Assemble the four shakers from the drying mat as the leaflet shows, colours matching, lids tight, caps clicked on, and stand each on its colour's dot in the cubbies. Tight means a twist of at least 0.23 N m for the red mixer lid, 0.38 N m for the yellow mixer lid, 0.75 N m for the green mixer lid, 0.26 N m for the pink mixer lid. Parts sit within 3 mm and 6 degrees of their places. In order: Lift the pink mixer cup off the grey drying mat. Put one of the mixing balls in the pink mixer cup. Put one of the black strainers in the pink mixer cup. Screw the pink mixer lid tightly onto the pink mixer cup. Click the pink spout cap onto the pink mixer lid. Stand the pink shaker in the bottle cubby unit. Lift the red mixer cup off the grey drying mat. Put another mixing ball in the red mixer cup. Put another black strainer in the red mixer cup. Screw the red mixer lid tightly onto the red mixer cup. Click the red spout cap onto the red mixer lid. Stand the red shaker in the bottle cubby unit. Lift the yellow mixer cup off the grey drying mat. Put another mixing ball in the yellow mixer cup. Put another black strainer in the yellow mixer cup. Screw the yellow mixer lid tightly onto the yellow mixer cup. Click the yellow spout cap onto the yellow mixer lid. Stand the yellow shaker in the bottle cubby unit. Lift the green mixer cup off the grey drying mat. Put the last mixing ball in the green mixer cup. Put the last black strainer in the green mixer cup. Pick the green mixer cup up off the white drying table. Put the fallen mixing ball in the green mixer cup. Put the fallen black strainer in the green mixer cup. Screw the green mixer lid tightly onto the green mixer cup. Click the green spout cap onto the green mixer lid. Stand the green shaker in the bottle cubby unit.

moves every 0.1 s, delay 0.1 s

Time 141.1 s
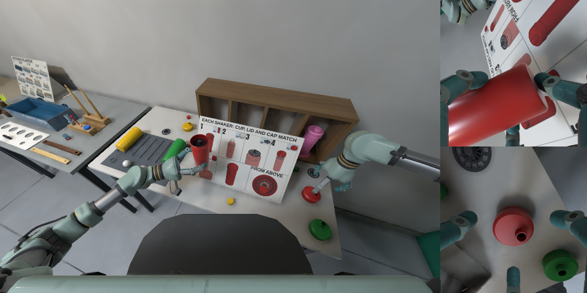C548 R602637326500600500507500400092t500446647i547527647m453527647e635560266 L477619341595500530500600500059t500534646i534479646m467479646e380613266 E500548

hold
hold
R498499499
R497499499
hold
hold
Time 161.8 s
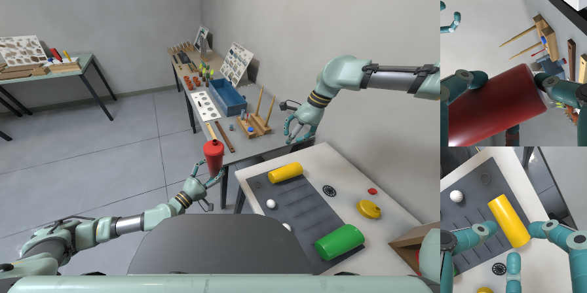C548 R567599355483599498564512576042t500470647i525514646m475514646e613525298 L490624336564499577502600499059t500534646i534479646m467479646e385615272 E500548

R570522500499506500500
R570521495499506499500
R570521490499507498500
R569521485499507498500e521524477
R568520481499507497500
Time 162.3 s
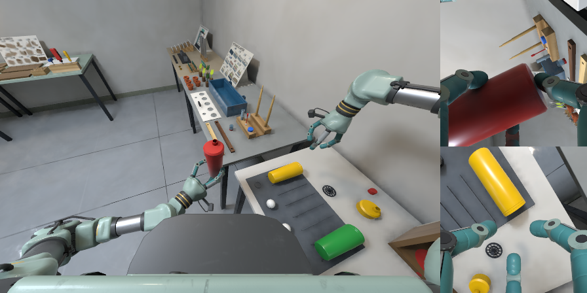C548 R595608355483599498570514570044t500470647i526515647m475515647e622534290 L490624336564499577502600499059t500534646i534479646m467479646e385615272 E500548

R567520477499507497500
R566519475500508496500
R566519473500508495500
R565519472500508495500
R565519472500509495500
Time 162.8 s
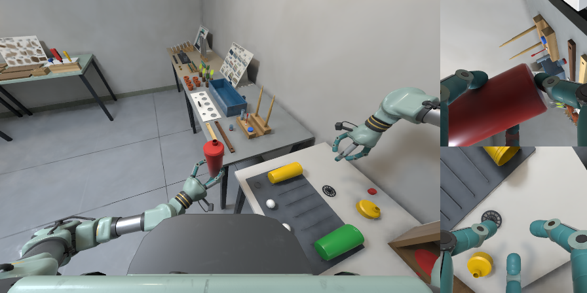C548 R622617346487599498578511562044t500470647i526515647m474515647e630542279 L490624336564499577502600499059t500534646i534479646m467479646e385615272 E500548

R565519472500509495500
R566519473500509494500
R565520473500509494500
R563522474500509493500
R559525475500509493500e502511498
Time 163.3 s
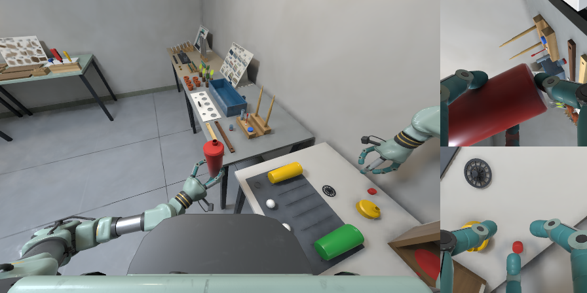C548 R651626335494600499586505551044t500470647i526515647m474515647e634549270 L490624336564500577502600499059t500534646i534479646m467479646e385615272 E500548

R547529480501508494500e500511505
R532530486501506496500
R517522492501504497500
hold
hold
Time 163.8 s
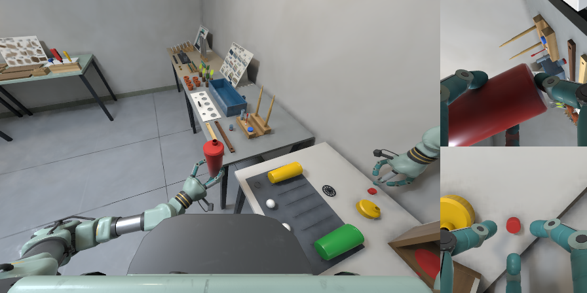C548 R664637329499600500590500544044t500470647i526515647m474515647e634552270 L490624336564500577502600499059t500534646i534479646m467479646e385615272 E500548

hold
hold
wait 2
R497498499
hold
hold
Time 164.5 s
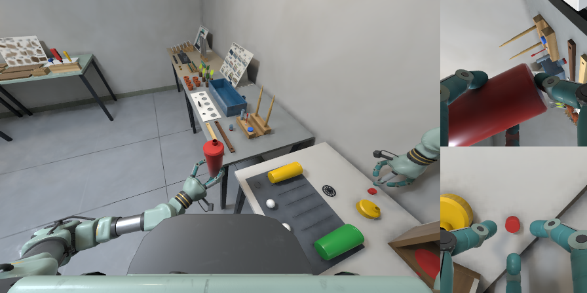C548 R664637329500600500590500544044t500470647i526515647m474515647e634552270 L490624336564500577502600499059t500534646i534479646m467479646e385615272 E500548

hold
R498498499
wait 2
R505509495
R511520491
R513532489
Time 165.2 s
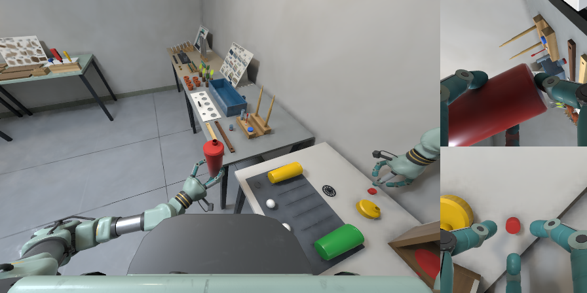C548 R664638329500600500590500544044t500470647i526515647m474515647e634552270 L490624336564499577502600499059t500534646i534479646m467479646e385615272 E500548

R510536491500500500500
R505534494
R502529496
R500520498
R499513499
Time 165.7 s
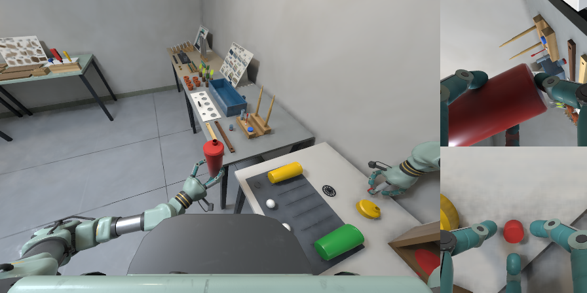C548 R668652326500600500590500544044t500470647i526515647m474515647e631561275 L490624336564500577502600499059t500534646i534479646m467479646e385615272 E500548

hold
hold
hold
hold
Rt500505500i496498500m503498500
Rt500513500i490494500m510494500
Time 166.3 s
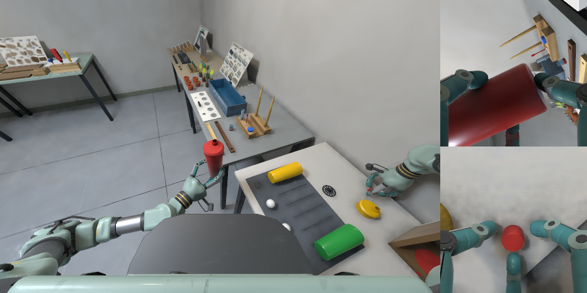C548 R668654327500600500590500544044t500470647i526515647m475515647e631562276 L490624336564499577502600499059t500534646i534479646m467479646e385615272 E500548

Rt500513500i490494500m510494500 Lt501489497
Rt500513500i489494500m511494500 Lt501489497
Rt500503500 Lt501489497
Rt500508495i490494494m510494494 Lt501489497
Rt500516490i480489486m520488486 Lt501489497
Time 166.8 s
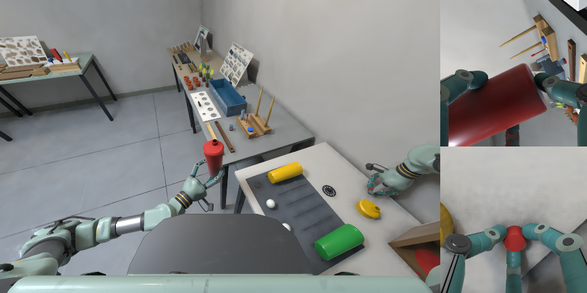C548 R668654327500600500590500544022t500482648i517509648m483510648e631562276 L490624336564499577502600499059t500534646i534479646m467479646e385615272 E500548

Rt500522487i473485480m527485480 Lt501489497
R498496499i474486482m526485482 Lt501489497
R497482499499499500500t500520489m525485483 Lt501489497
R494465500499498499500 Lt501489497
R481452505496496497500 Lt501489497
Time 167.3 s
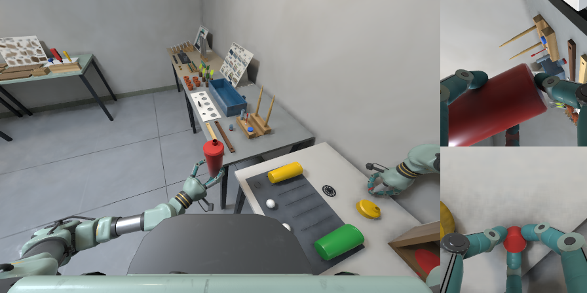C548 R667651327500600499590500545020t500484646i517509646m484510646e632560275 L490624336564499577502600499059t500534646i534479646m467479646e385615272 E500548

R465448510494493495500 Lt501489497
R449454516492490494500 Lt501489497
R439461521491489493500 Lt501489497
R434469524491489494500 Lt501489497
R431473525491490494500 Lt501489497
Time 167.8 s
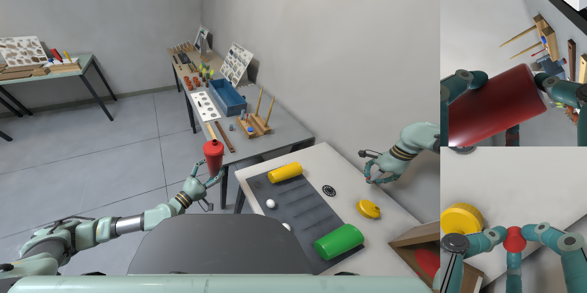C548 R650634333508599490584499555020t500484646i517509646m484510646e633550274 L490624336564499577502600499059t500534646i534479646m467479646e385615272 E500548

R431475525492490495500 Lt501489497
R430475523492490496500 Lt501489497
R430474521493490497500 Lt501489497
R430473518494491498500i474487483m524484483 Lt501489497
R430471513494491499500 Lt501489497
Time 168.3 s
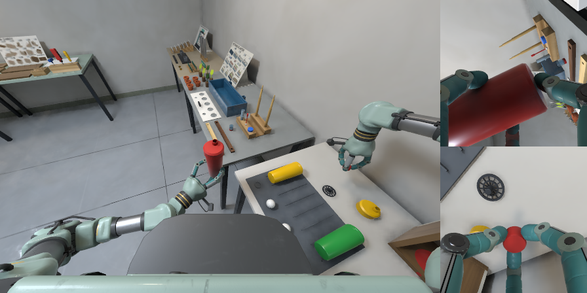C548 R626626341515597482576500565020t500484646i517509646m484510646e627545284 L490624336564499577502600499059t500534646i534479646m467479646e385615272 E500548

R430469509495492499500 Lt501489497
R430467504496492500500 Lt501489497
R430465500497493501500 L501498498t501489497
R432463495498493502500 L510498497500503500500t501489497
R433462492499493502500 L522497495500507500500t501489497
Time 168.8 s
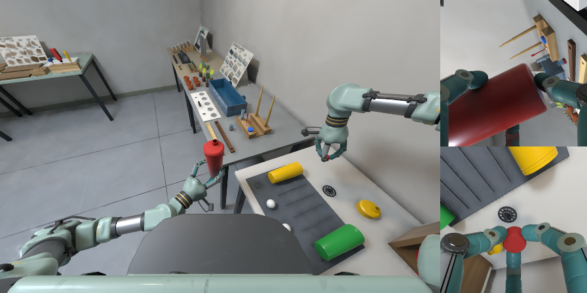C548 R596612344518596479568504573020t500484646i516509646m484509646e617534297 L491624336564500577502600499059t500534646i534479646m467479646e386615272 E500548

R434462489500493503500 L534497494501510501500t501489497
R434462488501494503500 L541496493501512501500t501489497
R434462488501494504500 L544496493501513501500t501489497m532511487
R434462489502494505500 L543495493501513501500t501489497
R434462489503494505500 L538497493500511501500t501489497
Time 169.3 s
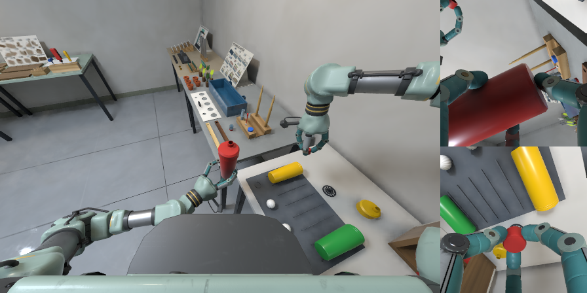C548 R573599341516597481561505579020t500484646i516509646m484509646e610524301 L504623334574499567501600500059t500534646i534479646m467479646e391616278 E500548

R434462489504495506500 L530497494500509501500t501489497m533510487
R433462489505495506500 L519498495t501489497
R433462490505495506500 Lt501489497
R433463491506495506500 L503498498t501489497
R433463491506496507500 Lt501489497
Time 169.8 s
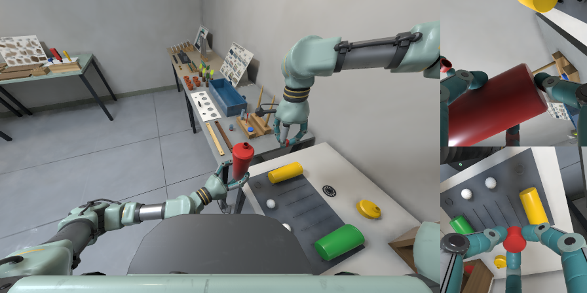C548 R546585338510599488555504584020t500484646i516509646m484509646e598512305 L514623332580500560500600500059t500534646i534478646m467479646e398616285 E500548

R433465491507496507500 L500498499t501489497
R435468492507496507500 Lt501489497
R444480492506496506500 Lt501489497
R455492494505497505500 Lt501489497
R472500496 Lt501489497
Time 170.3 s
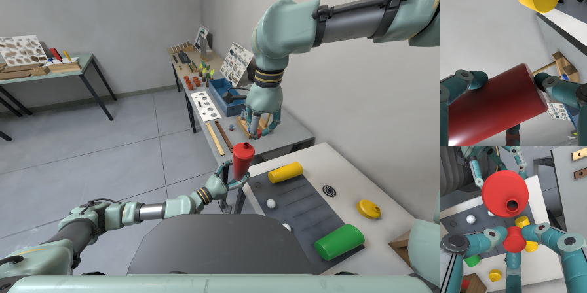C548 R520573335502600498549501587020t500484646i516509646m484509646e582502308 L515623332580500560500600500059t500534646i534478646m467479646e399616286 E500548

R486502498502499502500 Lt501489497
Lt501489497
R500499498 Lt501489497
Lt501489497
Lt501489497
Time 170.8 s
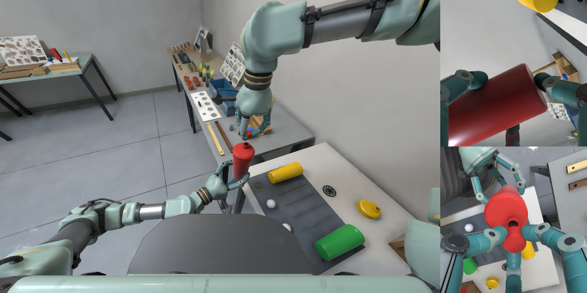C548 R516574335500600500549500587020t500484646i516509646m484509646e580502309 L514623332580500560500600500059t500534646i534478646m467479646e398616285 E500548

Lt501489497
Lt501489497
R501499499 L499499499t501489497
R502500499 Lt501489497
Lt501489497
L500498499t501489497
Lt501489497
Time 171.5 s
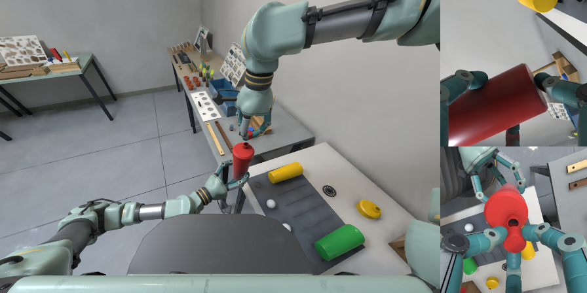C548 R516574335500600500549500587020t500484646i516509646m484509646e580502309 L514623332580500560500600500059t500534646i534478646m467479646e398616285 E500548

Lt501489497
Lt501489497
R498502498 Lt501489497
R495510498500500499500 Lt501489497
R494516497e493512511 Lt501489497
R498518498 Lt501489497
R501515498 Lt501489497
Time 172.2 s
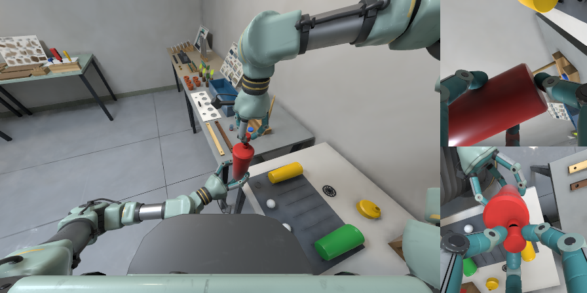C548 R515578335501600499549500587020t500484646i516509646m484509646e579504311 L514623332580500560500600500059t500534646i534478646m467479646e398616285 E500548

R504512499 Lt501489497
R505510498 Lt501489497
R504509498 Lt501489497
R503509498 Lt501489497
R501511499 Lt501489497
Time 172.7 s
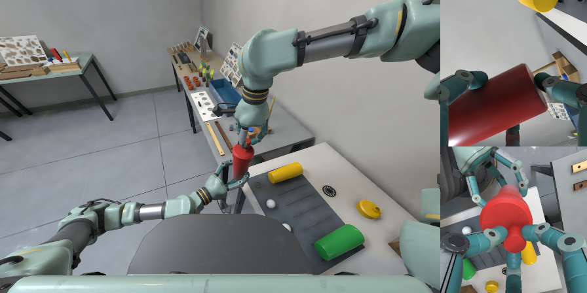C548 R516583335501600499548500587020t500484646i516509646m484509646e580507312 L514623332580500560500600500059t500534646i534479646m467479646e398616285 E500548

R499512499 Lt501489497
R499513499 Lt501489497
R499512499 Lt501489497
R500511498 Lt501488496
R500510498 Lt501488496
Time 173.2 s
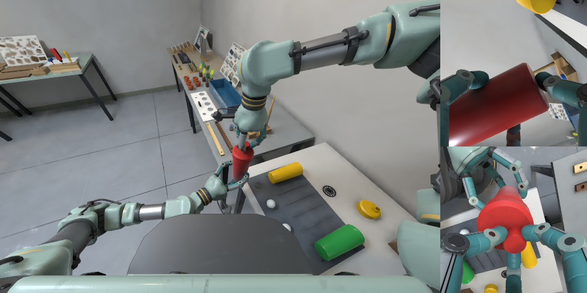C548 R516587335501600500549500587020t500484646i516509646m484509646e580510314 L514624332580501560500600499060t500536647i533480646m467481646e398616285 E500548

Lt501487496m534509487
R501503498
R501496498
R501491498
R501487498
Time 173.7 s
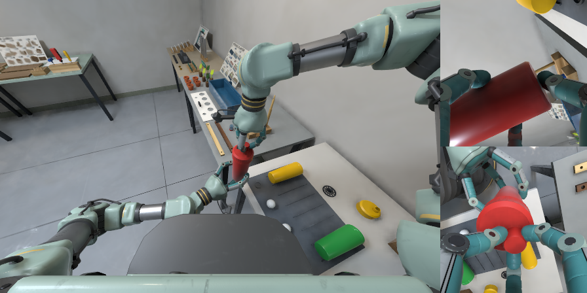C548 R516586335501600500549500587020t500484646i516509646m484509646e580509313 L514623332580500560500600500059t500538646i533481646m467483646e398616285 E500548

R501488498
R500491498
Lt501487497m533508487
Lt501488497
Lt501489497m533510487
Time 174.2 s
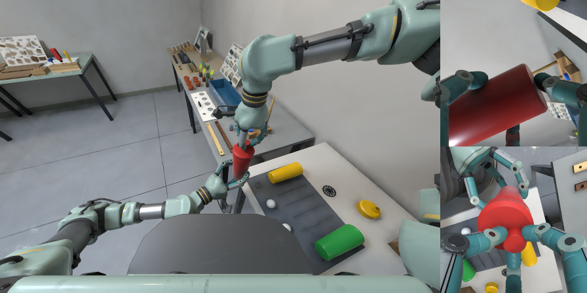C548 R516584335501600499549500587020t500484646i516509646m484509646e580508313 L514622332580499560500600501059t500533646i534478646m467479646e398616285 E500548

Lt501490497
Lt501492498i475511492m526509492
Lt500497499i491503498m509503498
Lt500501500i500499500m499500500
Lt500502500i501499500m498499500
Lt500504500i502499500m498499500
Lt500505500i503499500m498499500
Lt500514500i511495500m489495500
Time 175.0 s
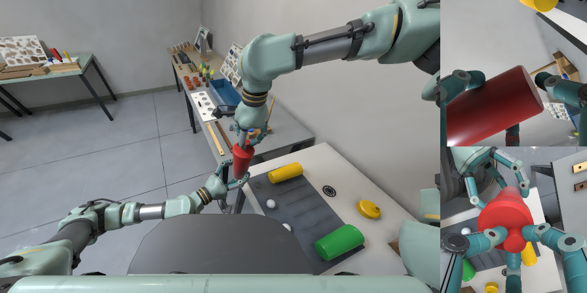C548 R516584335501600500549500587020t500484646i516509646m484509646e580507313 L514623332580500560500600500066t500537646i536476646m464477646e398616285 E500548

Lt500520500i515493500m485493500
Li511496500m489495500
Lt500509500
hold
hold
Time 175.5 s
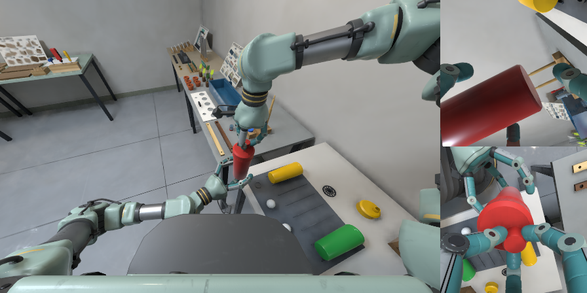C548 R516584335501600500549500587020t500484646i516509646m484509646e580507313 L514623332580500560500600500099t500557646i550471647m450471646e398616285 E500548

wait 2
R501498499 L499499498
R501499502 L492499495
R502499506500497500500 L485500493
R502500515500484500500 L478501495
R502501522500467500500 L476501500497500498500
R501502528500449500500 L483495510482498487500
R500503529500438500500 L492488518465495475500e499499501
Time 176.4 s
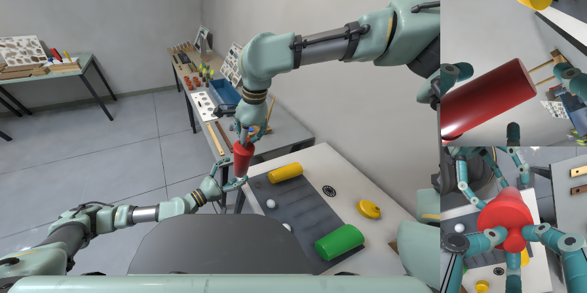C548 R517584339501600500537500593020t500484646i516509646m484509646e580510314 L509623331580500560500600499099t500557646i550471647m450471646e393615282 E500548

R499502523500433500500 L500481520450493464500e507503504
R498501514500431500500t500519490i474487483m525485483 L502478515444491459500e510506503
R497500505501430500500 L502477508443490457500e511509499
R496499498501430501500 L500476502444489456500e512512494
R495499495500430501500e501533509 L499476499445488455500e515516490
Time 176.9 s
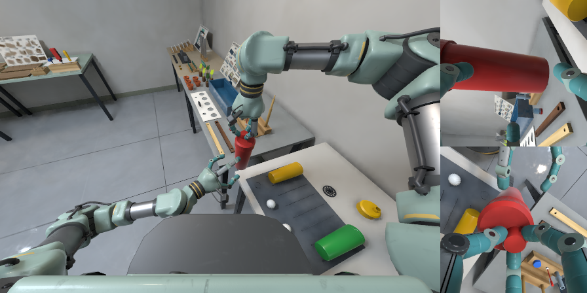C548 R516585347501600501443500582020t500483646i516509646m484509646e581525320 L507617337575505566547566442099t500557646i550471647m450471646e395617281 E500548

R496498493500430500500e500533508 L500477500449488456500
R497499492500430500500 L506485505463491468500
R499499492500430500500 L513493512479495482500
R500499492500430500500 L519499520
R502498492500430500500e500529504 L524501524
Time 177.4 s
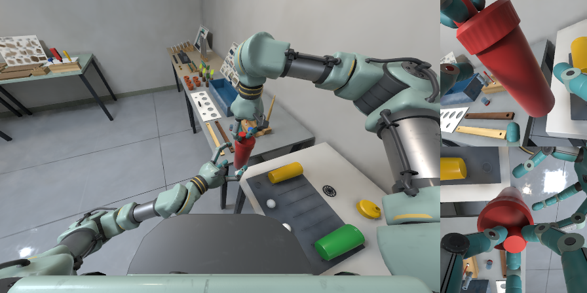C548 R515585345499600501400499501020t500483646i516509646m484509646e581537323 L508611340570511571571500430099t500557646i550471647m450471646e403622281 E500548

R503498492500430500500e498529504 L526502526
R504499492500432500500 L526502526
R504499493500439500500e501517501 L523502522
R504499495500450500500 L518501516
R503498497500467500500 L511500509
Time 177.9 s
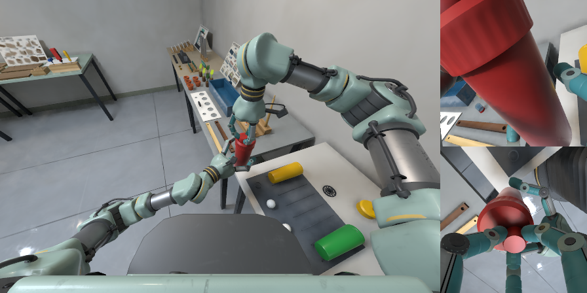C548 R516585342499600500432499426020t500483646i516509646m484509646e581545323 L517612349569511571572500430099t500557646i550471647m450471646e411621287 E500548

hold
R500498498
hold
hold
hold
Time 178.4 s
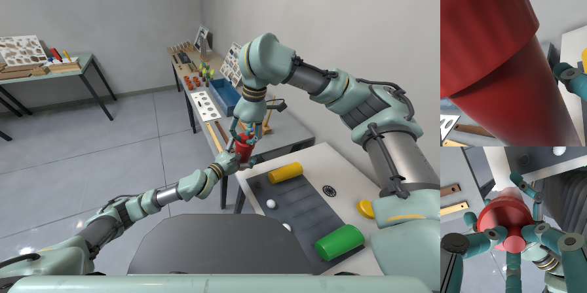C548 R516585342499600499456499410020t500483646i516509646m484509646e581546323 L520612352569511571572500430099t500557646i550471647m450471646e414621289 E500548

L498499498499500501500t500494500i497502500m504503500
L497500498498500502500t500486500i490506500m511507500
Li490506500
Lt500490500i490506500m511506500
Lt500489500i490506500m510506500
Lt500489500i490506500m510506500
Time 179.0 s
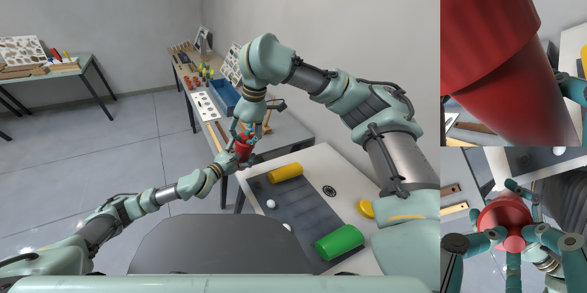C548 R516585342499600499456499410020t500483646i516509646m484509646e581546323 L519613352569513571572500430071t500543646i539477647m462478646e413620290 E500548

Lt500499500i490506500m510506500
Lt500505500i489506500m510506500
Li489506500m510507500
Lt500495499i499501499m501501499
Lt500490499i498502498m502502498
